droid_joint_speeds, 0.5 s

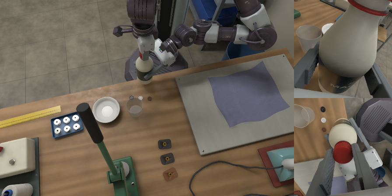R joints 124 -19 -117 91 -50 30 -113, 409 149 226, 0 0 -100, -68 -73 0, 32. L joints 4 55 -66 138 40 -34 21, 426 142 130, 85 -40 -34, -42 -91 0, 70. Torso joints 758. Camera 758 383 841, -31 -20 -93, -52 85 -1

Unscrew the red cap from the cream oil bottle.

[0.01, 0.04, 0.09, -0.02, -0.11, 0.04, -0.51, 0.82, 0.00, -0.01, 0.00, -0.02, 0.00, 0.01, 0.01, 0.45, 0.005]
